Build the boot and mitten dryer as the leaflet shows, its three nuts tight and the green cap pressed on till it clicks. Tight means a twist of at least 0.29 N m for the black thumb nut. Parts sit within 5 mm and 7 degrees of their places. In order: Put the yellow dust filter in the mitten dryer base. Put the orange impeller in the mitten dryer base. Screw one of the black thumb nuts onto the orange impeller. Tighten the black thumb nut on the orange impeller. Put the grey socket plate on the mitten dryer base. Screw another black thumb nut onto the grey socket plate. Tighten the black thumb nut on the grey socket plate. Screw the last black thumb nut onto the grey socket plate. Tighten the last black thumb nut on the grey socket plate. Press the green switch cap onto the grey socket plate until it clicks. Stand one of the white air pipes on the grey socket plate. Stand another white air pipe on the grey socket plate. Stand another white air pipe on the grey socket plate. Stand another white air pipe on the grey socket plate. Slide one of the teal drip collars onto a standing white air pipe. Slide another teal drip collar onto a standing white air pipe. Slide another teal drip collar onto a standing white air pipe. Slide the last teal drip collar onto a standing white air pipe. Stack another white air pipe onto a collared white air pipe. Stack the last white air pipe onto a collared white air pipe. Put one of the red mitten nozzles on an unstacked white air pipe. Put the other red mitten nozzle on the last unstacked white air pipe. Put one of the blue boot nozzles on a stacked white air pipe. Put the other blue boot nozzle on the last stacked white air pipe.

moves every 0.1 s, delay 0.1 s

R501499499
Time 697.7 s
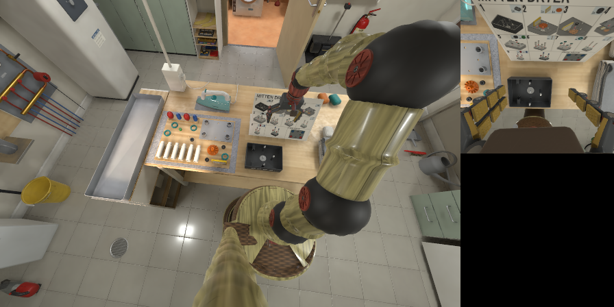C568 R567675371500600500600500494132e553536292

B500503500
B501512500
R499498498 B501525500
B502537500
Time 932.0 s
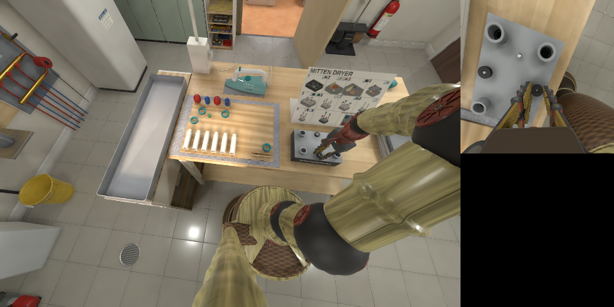C568 R611677323500600500504500400025e563533268

R501499500500561499500
R501499499500560499500
R501499499500560500500
R501499499500560500500
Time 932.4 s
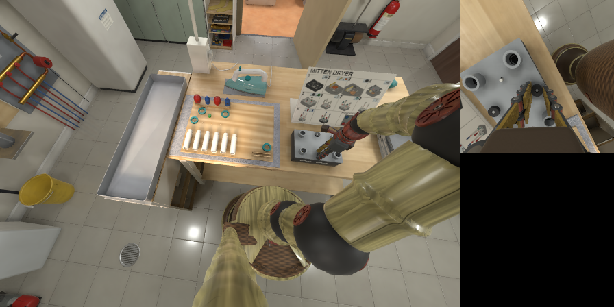C568 R611677323500600500436500423025e563533268

R501499499500560499500
R501499499500560500500
R501499499500560500500
R501499498500556500500
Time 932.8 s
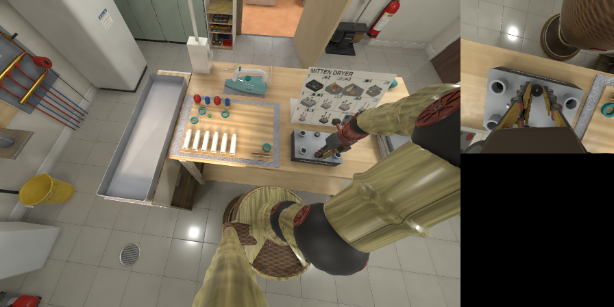C568 R611677323500600500400500496025e563533268

R501499498500537500500
R501499498500516499500
hold
hold
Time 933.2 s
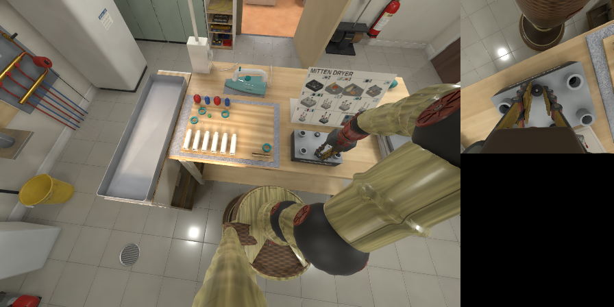C568 R611677323500600500412500548025e563533267

hold
R501499498500499500511
hold
hold
hold
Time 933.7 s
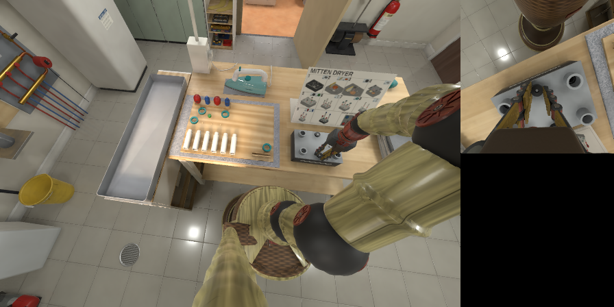C568 R611677323500600500412500548026e563533267

hold
hold
R498498500500487500500
R499498499500465500500
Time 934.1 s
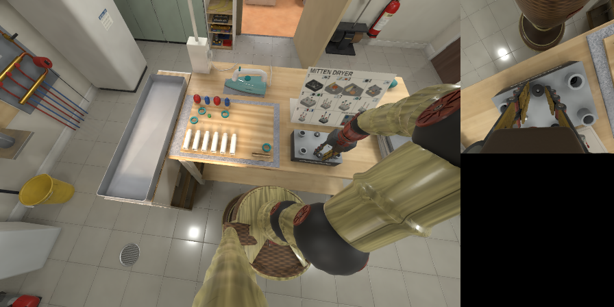C568 R611677323500600500410500543036e563533268

R499498499500448499500
R500499499500441499500
R499499499500440500500
R499498499500440500500
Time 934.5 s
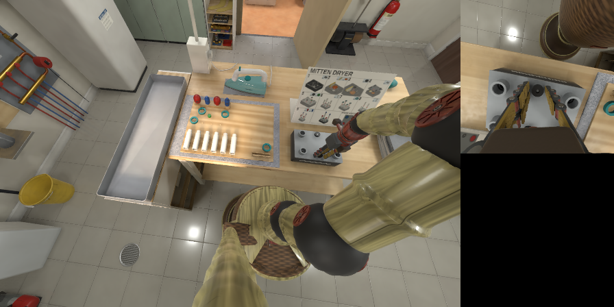C568 R611677323501600500405501468036e563533268

R499498499500440500500
R499498499500440500500
R500499499500440500500
R500499499500440500500
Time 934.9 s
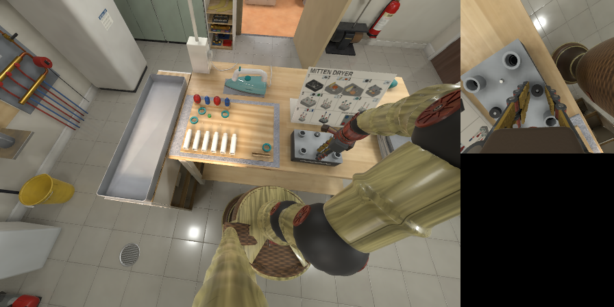C568 R611677323500600500460501409036e563533267

R500499499500440500500
R499498499500440500500
R499498499500440499500
R499498499500440499500
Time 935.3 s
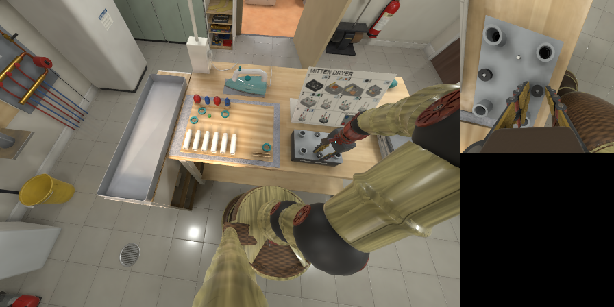C568 R611677323500600500531500405036e563533267

R499499499500440500500
R500499499499440500500
R500499499500440500500
R500498499500440500500
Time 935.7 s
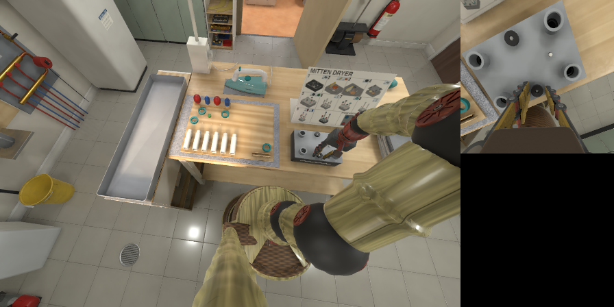C568 R611677323500600500591500459036e563533268

R499498499500440500500
R499498499500439499500
R499499499500440499500
R499499499500440500500
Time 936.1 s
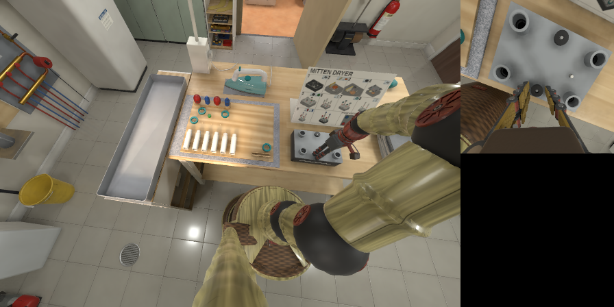C568 R611677323500600500591500541036e563533268

R499499499500440500500
R500498499500440500500
R500498499500440500500
R500498499500440500500
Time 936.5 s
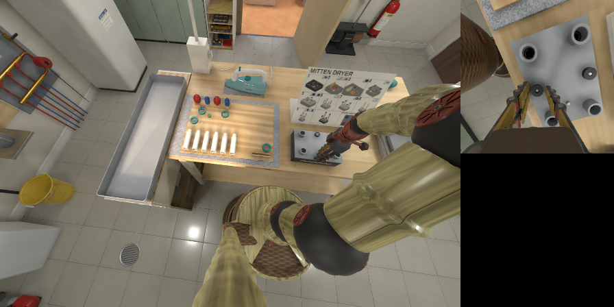C568 R611677323500600500521500598036e563533268

R499499499500440500500
R499499499500440500500
R499499499500452500500
R499498499500475500500
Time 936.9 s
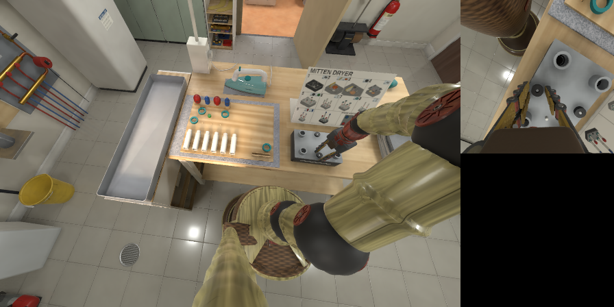C568 R611677323500600500446500584036e563533268

R499498499501493500500
hold
R500499499500500500464
hold
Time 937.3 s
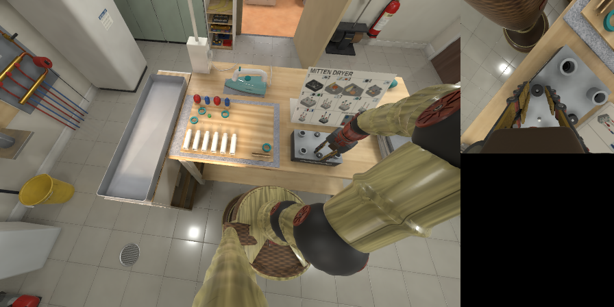C568 R611677323500600500440500580036e563533268

hold
R499498499
hold
hold
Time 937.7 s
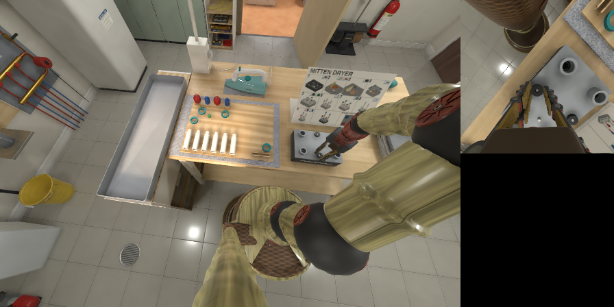C568 R611677323500600500440500580027e563533268

hold
hold
R499498498500513500500
R499498498500535500500
